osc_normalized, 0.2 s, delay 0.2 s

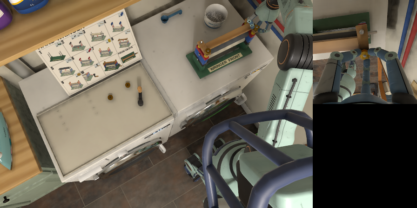R 449 -375 198, 0 1 -100, -63 -77 -1, 20, tips 0 -18 145, 16 7 145, -12 13 145. Base. Camera 125 349 1125, 25 -15 -96, -51 -86 0

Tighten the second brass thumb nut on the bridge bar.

[0.001, 0.002, 0.001, 0.000, 0.000, 0.000, 0.59, 0.000, 0.000, 0.000, 0.007, 0.001, -0.001, -0.008, 0.000, -0.003, 0.000, 0.000, 0.000]
